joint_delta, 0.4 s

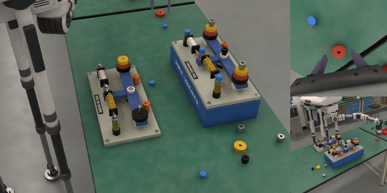R joints -55 89 89 70 91 91 119, 833 212 842, 0 0 -100, -71 70 0, 73. Torso joints 587. Base. Camera -87 -1272 1837, 36 65 -67, 87 -49 -1

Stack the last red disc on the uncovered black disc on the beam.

R500485512499511484500481 B500500500
